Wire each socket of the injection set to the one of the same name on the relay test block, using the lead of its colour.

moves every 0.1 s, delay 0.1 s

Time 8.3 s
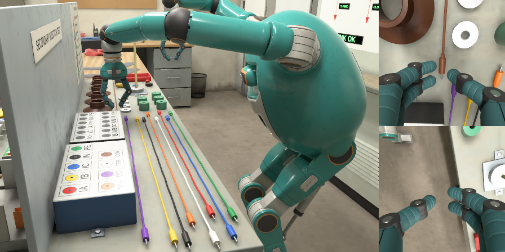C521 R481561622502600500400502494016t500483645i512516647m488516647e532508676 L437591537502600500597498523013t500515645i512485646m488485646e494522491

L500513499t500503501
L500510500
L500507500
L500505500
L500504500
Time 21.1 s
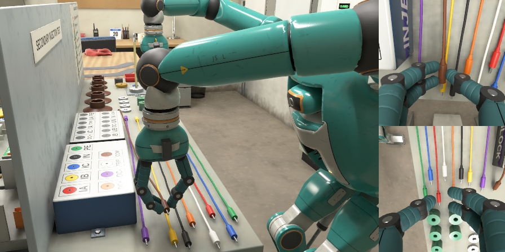C521 R470567528503600500403503476016t500483645i512516647m488516647e521510583 L490589380502600501596498527007t500513646i512489646m488489646e559515358

R448513490e474508464
R451519491e475512463
R456525492
R468526494500500502500
R481524496
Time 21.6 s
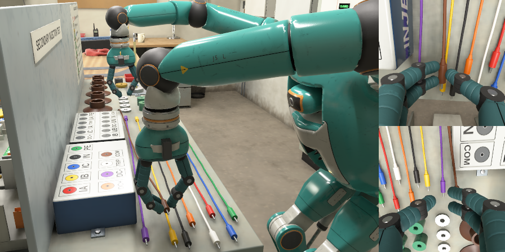C521 R445577523503600500403503476016t500483645i512516647m488516647e507515563 L490589380502600501596498527007t500513646i512489646m488489646e559515358

R491522498
R499520499
R504513500
R507505502
R510501503
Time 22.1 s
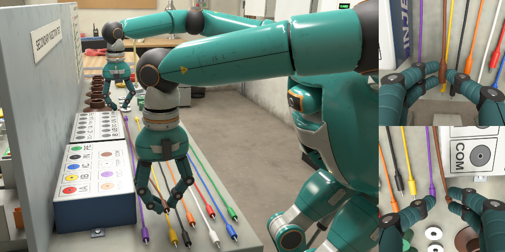C521 R442587522502600500403502476016t500483645i512516647m488516647e505521560 L489589380502600501596498527007t500513646i512489646m488489646e559515358

R512499503
R511495504
R508491505
R504493503
hold
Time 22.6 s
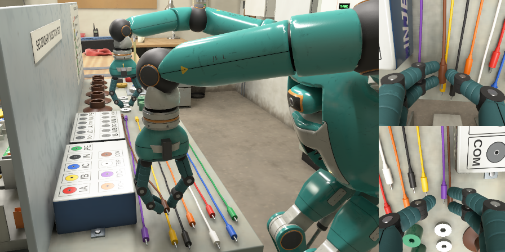C521 R447584525501600500403501476016t500483645i512516647m488516647e508519566 L490589380502600501596498527007t500513646i512489646m488489646e559515358

hold
hold
L498502494500502500500
L497506489500503500500
L496511488
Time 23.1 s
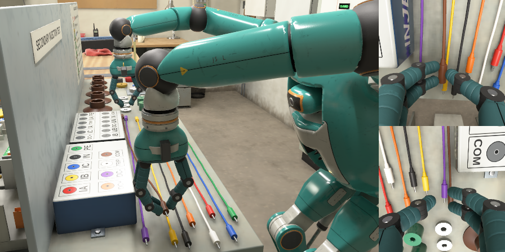C521 R447584525501600500403501476016t500483645i512516647m488516647e508519566 L489589378502600501597498526007t500513646i512489646m488489646e559515358

L495514490499502500500e494504503
L496513495
L498510498
L500508499
L500506500
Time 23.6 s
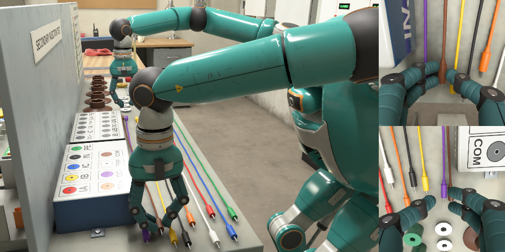C521 R447584525501600500403501476016t500483645i512516647m488516647e508519566 L487596375502600500597498523007t500513646i512489646m488489646e557518358

L499504500
hold
L500500500t500495498m500502500
hold
hold
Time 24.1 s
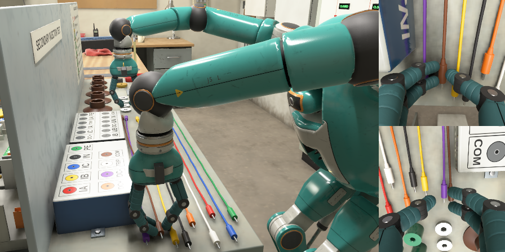C521 R447584525501600500403501476016t500483645i512516647m488516647e508519566 L487597375502600500597498523007t500513646i512489646m488489646e557519358

hold
hold
hold
hold
Lt500498499i500501499m500501499
Lt500501500i500499500m500499500
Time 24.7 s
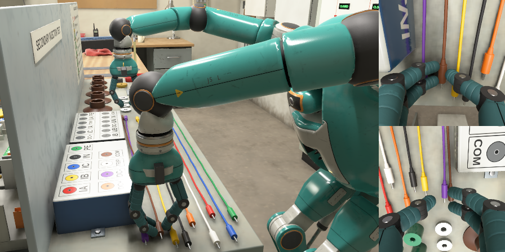C521 R447584525501600500403501476016t500483645i512516647m488516647e508519566 L487597375502600500597498523007t500513645i512489646m488489647e557519358

Lt500502500i500498500m500498500
Lt500503500i500497500m500497500
Lt500503500i500497500m500496500
hold
hold
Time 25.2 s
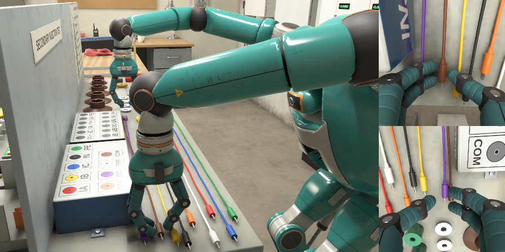C521 R447584525501600500403501476016t500483645i512516647m488516647e508519566 L487597375502600500597498523014t500517646i512486646m488486647e557519358

hold
L500496500
L500490500
R507499503500500501500 L500486500m500498500
R518498508500500502500 L500484500i500499500m500499500
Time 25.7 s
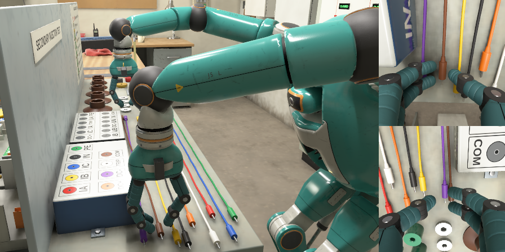C521 R448584525501600500403501476016t500483645i512516647m488516647e508519566 L487594375501600500597499523016t500517646i512485646m488484647e557518358

R531496513499500504500e523489535 L512479505
R542495518498500506500e532486543 L528472512501500500500
R549493521498500507500 L543475518
R550493521498500507500 L552486522e536487483
R549498519498499506500 L554497523e535490485
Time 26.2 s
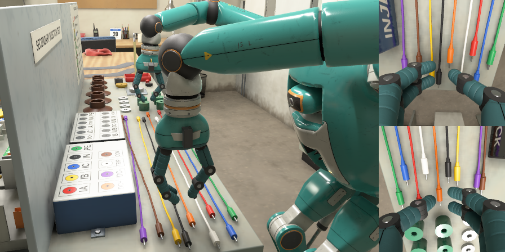C521 R467582533490600498403490477016t500483645i512516647m488516647e521514585 L501583380501600500597499523017t500517646i512484646m488483647e567512353

R547502519498499506500 L553502522501499499500e533494487
R535510514499500504500 L541510517e523501490
R518519507499500502500 L522520509e508506495
R505517502 L506519503
R500508500
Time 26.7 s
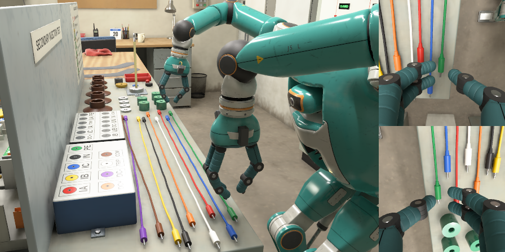C521 R485587540482598495405481477016t500483645i512516647m488516647e540514601 L521588388501600501597498524017t500517646i512484646m488483647e581510347

L500501500
hold
Rt500501500i500499500m500499500 Lt500498500i500501500m500502500
R498502501502500495500t500502499i500498499m500498499 Lt500497499m500502499
R496504503503500489500t500501500i500499500m500499500 Lt500499500m500501500
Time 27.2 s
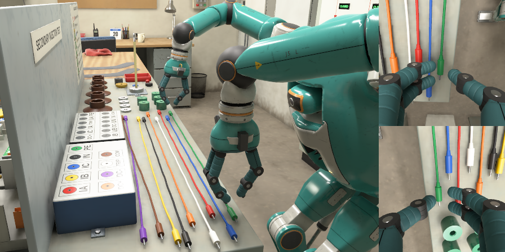C521 R485587540483598496404482477015t500483645i512516647m488516647e540515601 L521589389502600501597498524015t500516646i512484646m488484647e580511347

R496508503503500487500t500502499i500498499m500498499 L499505499m500501500
R497511502503500488500t500505499i500496499m500496499 L500512498500501500500
R498514501503500492500t500508497i500493498m500493498 L501515498
R499515500t500498501i500501501m500501501 L500514499
R501513500t500496502 L500511500
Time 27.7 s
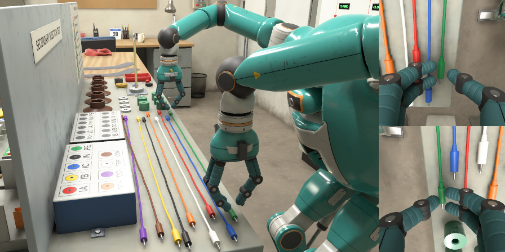C521 R483593541502600501403502476004t500490643i512511645m488511645e531516595 L521594388502600501597498523014t500516646i512485646m488485646e580512347

R501509501 L500508501
R500507500 L500506501
R500506500 L500505500
R500504500 L500505499
R500503500 L500504500
